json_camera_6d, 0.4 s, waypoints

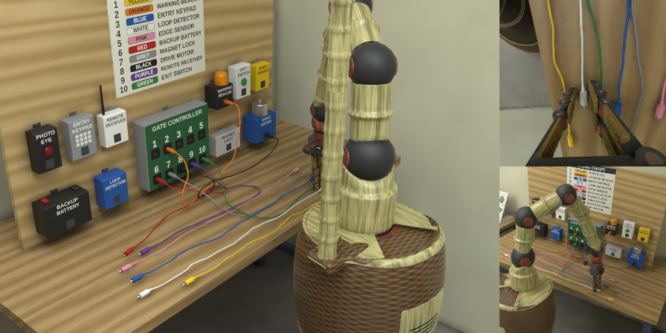R 246 61 2073, 4 88 48, -74 -29 61, 23. Base. Camera 1733, 0 -90 -43
{"arm": {"position": [0.246, 0.061, 2.073], "rotation": [-0.671, 0.379, -0.637, -0.740, -0.293, 0.605], "gripper": 0.023}, "base": [0.000, 0.000, 0.000]}

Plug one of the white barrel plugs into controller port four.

{"arm": {"position": [0.246, 0.061, 2.073], "rotation": [-0.671, 0.381, -0.636, -0.740, -0.293, 0.605], "gripper": 0.000}, "base": [0.000, 0.000, 0.000]}
